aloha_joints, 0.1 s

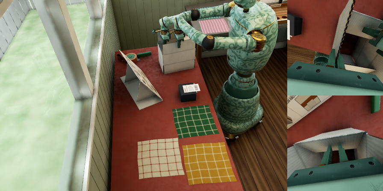R joints 92 11 -69 49 112 -110 63, 654 -96 181, 9 16 -98, 16 -98 -15, 20. L joints 107 7 -85 68 135 -119 111, 550 7 252, 1 -3 -100, 16 -99 3, 3. Torso joints 294. Base. Camera 744 1640 1353, 6 -72 -70, -99 3 -11
[1.859, 0.120, -1.482, 1.182, 2.363, -2.074, 1.938, 0.03, 1.606, 0.187, -1.208, 0.859, 1.953, -1.917, 1.093, 0.19, 0.294, 0.000, 0.000, 0.000]

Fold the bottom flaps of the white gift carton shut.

[1.859, 0.119, -1.481, 1.180, 2.363, -2.074, 1.936, 0.00, 1.598, 0.172, -1.192, 0.807, 1.947, -1.894, 1.045, 0.19, 0.294, 0.000, 0.000, 0.000]
